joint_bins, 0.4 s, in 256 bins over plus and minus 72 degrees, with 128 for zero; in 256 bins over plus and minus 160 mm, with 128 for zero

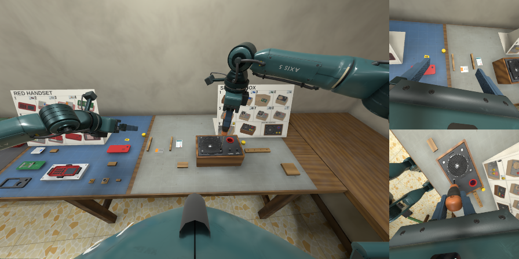R joints 101 31 -94 92 -80 91 -14, 485 -120 269, -1 2 -100, 96 -27 -1, 31. L joints 84 77 -93 120 -122 46 42, 509 297 217, 68 -19 -71, -25 -97 3, 110. Torso joints 438. Base. Head 0 43. Camera 112 0 570, 73 0 -68, 0 -100 0

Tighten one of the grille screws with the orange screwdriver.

127 128 127 128 128 128 128 50 128 128 128 128 128 128 128 255 128 128 128 128 128 128
